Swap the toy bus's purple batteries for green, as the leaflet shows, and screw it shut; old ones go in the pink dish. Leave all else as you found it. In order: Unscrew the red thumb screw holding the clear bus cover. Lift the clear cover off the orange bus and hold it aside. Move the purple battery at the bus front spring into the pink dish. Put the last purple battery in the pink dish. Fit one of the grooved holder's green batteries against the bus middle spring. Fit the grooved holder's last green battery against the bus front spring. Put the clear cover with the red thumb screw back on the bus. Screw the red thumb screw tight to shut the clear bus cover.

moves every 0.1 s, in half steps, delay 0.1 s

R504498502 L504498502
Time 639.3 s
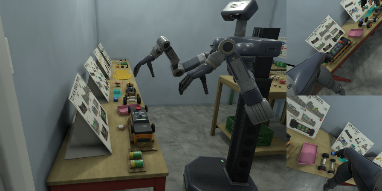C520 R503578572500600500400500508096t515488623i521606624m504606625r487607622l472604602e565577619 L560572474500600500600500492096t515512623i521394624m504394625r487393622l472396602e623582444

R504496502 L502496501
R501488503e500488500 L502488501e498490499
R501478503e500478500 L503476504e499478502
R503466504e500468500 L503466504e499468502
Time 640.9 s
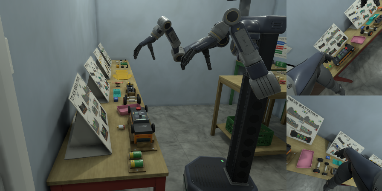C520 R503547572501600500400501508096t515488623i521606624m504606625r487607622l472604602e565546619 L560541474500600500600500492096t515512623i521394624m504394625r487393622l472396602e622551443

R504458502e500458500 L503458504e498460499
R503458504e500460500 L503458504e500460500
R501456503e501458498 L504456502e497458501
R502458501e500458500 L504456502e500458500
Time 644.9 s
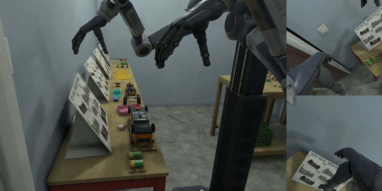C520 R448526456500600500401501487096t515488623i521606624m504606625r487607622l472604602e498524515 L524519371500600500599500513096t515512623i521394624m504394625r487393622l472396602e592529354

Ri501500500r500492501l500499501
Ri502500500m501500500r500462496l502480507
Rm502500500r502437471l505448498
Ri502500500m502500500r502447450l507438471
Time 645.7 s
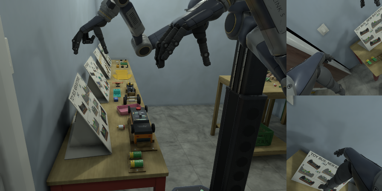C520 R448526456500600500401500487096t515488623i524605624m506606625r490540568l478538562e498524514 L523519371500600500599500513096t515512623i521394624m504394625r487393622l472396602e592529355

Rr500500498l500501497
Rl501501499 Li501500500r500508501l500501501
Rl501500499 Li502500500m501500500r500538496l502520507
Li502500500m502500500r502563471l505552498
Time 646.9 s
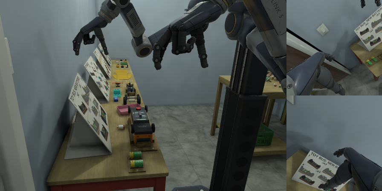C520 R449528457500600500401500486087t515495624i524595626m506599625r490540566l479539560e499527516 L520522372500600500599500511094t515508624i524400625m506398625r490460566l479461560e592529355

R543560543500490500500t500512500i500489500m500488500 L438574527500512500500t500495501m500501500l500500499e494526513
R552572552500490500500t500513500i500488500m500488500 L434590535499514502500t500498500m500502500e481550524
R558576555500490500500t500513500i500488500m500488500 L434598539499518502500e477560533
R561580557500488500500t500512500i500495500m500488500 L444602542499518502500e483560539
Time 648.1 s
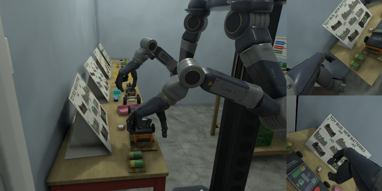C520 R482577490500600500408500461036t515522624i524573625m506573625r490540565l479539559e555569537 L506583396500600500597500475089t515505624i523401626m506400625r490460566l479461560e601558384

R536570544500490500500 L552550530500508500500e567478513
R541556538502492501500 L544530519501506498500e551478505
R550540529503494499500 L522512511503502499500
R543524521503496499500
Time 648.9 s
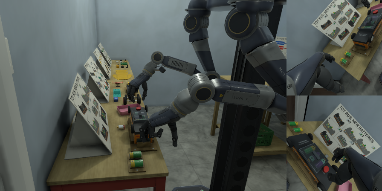C520 R495593501500600500411500454043t515518624i524576625m506576625r490540566l478539560e589566509 L515593401500600500595500470089t515505624i523401626m506400625r490460566l479461560e615555389

hold
Re500504513
Re500504522
Re501504521 L501498503
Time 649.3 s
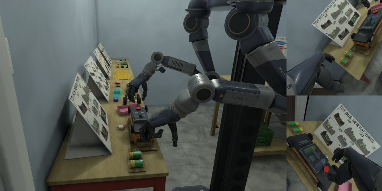C520 R495593501500600500411500454043t515518624i524576625m506576625r490540566l478539560e589567512 L515593401500600500595500470089t515505624i523401626m506400625r490460566l479461560e615555389

R501502503500514500500
R502508501500534500500
R504512500500556500500
R504516500500574500500
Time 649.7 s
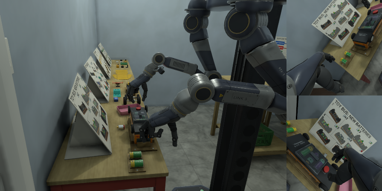C520 R495595501501600500403501477043t515518624i524576625m506576625r490540566l478539560e593565510 L515593401500600500595500470089t515505624i523401626m506400625r490460566l479461560e615555389

R502518501499580502500e524486478
R500518500499582502500e506492483
R502520501500580500500e493494470
R501522503500576500500e486488446
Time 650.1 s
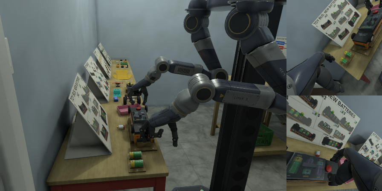C520 R495599500501600500407501536043t515518624i524576625m506576625r490540566l478539560e596563504 L515593401500600500595500470089t515505624i523401626m506400625r490460566l479461560e615555389

R499522502502564501500e482488446
R500524500502546501500
R501520503499526502500
R503510504499510502500
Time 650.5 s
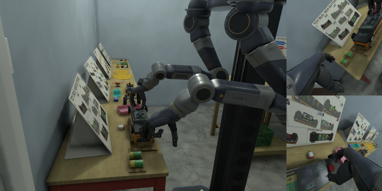C520 R495603500500600500425500566043t515518624i524576625m506576625r490540566l478539560e593561496 L515593401500600500595500470089t515505624i523401626m506400625r490460566l479461560e615555389

R503504504
hold
hold
Rt500500501e498504508
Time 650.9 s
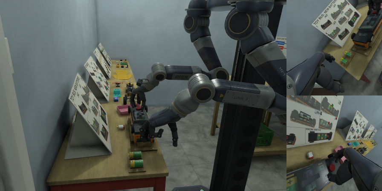C520 R495604500499600500426500568043t515518624i524576625m506576625r490540566l478539560e592561496 L515593401500600500595500470089t515505624i523401626m506400625r490460566l479461560e615555389

Re493512523
Re490518538
R503504504500496500500t500504500i500496500m500497500e491518540
R503500504501480498500t500505500i500495500m500496500e504512538
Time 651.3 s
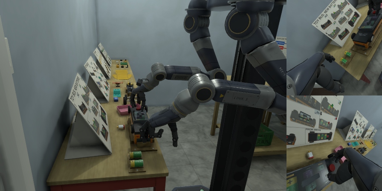C520 R495604500499600500426500567042t515518625i524575625m506575625r490540566l478539560e591564502 L515593401500600500595500470089t515505624i523401626m506400625r490460566l479461560e615555389

R505498503501462498500i500495500m500496500
R503496504500448500500t499505500i500496500m500496500
R504496502499440502500t500505499m500498500r500500499l500500499
R504498502499442502500t501517496i499492498m500493498r500500497l501500498
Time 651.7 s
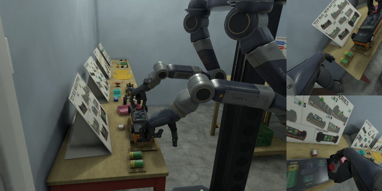C520 R495603500500600500407500537030t515524625i524569625m506570625r490540566l478539560e596564508 L515593401500600500595500470089t515505624i523401626m506400625r490460566l479461560e615555389

R501500503502450501500t502528490i498486496m500487495l501500497
R499502502502466501500t500501500i500499500m500499500r500500501l501500500
R499506502500484500500t499486503i501507502m500505502
R499508502498506499500t498483504i502510503m500507504l500500502
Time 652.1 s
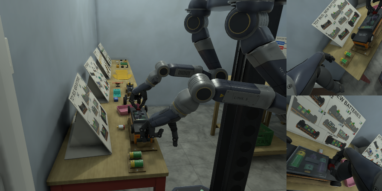C520 R495603501499600500401499511015t516536622i523565625m506566624r490540565l479539559e598563511 L515593401500600500595500470089t515505624i523401626m506400625r490460566l479461560e615555389

R504510502498524499500t498483503i501505501m500503501
R506510501500530500500t498482503i500501500
R506510501501528498500t498482503i500499500
R501500503500518500500t500498501i500499500e495498487
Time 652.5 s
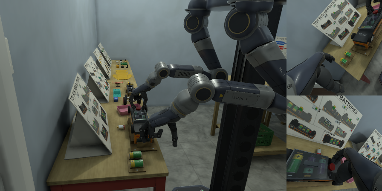C520 R495604500500600500404500527035t514520625i524570626m506569625r490540566l479539560e597563510 L515593401500600500595500470089t515505624i523401626m506400625r490460566l479461560e615555389

R502500501t501504500
R503500499500502500500t502506499
R502500501t502505499
Rt502504499
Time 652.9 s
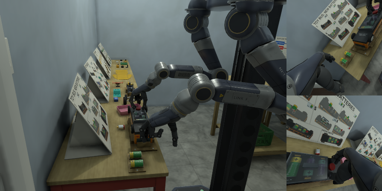C520 R495604501500600500405500532031t514524624i524569626m506569625r490540566l479539560e597563508 L515593401500600500595500470089t515505624i523401626m506400625r490460566l479461560e615555389

Rt501505500i500495500m500497501
R501500503500502500500i500494500m500496500
R499500502500504500500t500504500i500494500m500495500
R499500502500504500500t500504500i500494500m500495500
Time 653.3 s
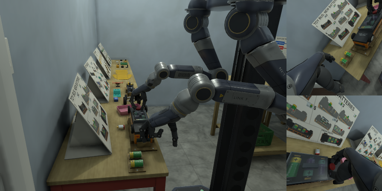C520 R495604501500600500406500533023t516528624i524564626m506566625r490540566l479539560e597563508 L515593401500600500595500470089t515505624i523401626m506400625r490460566l479461560e615555389

R502500501500504500500t500499500i500493500m500495500
Rt500499500i500499499m500495500
R502500501500502500500t500501500i499497499m500499500
Rt502519495i498490497m500493497r500500498l500500499
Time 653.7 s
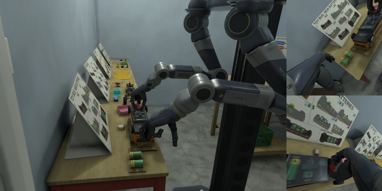C520 R495604501500600500407500536020t515527625i524562626m506561626r490540566l479539560e596563508 L515593401500600500595500470089t515505624i523401626m506400625r490460566l479461560e615555389

Rt503532487i497483494m500487493r500500497l500500497
Rt504534486i497482493m499486493l501500497
Ri496482493m499486493r500500497
R501500503500502500500m499485493r500500497l501501498
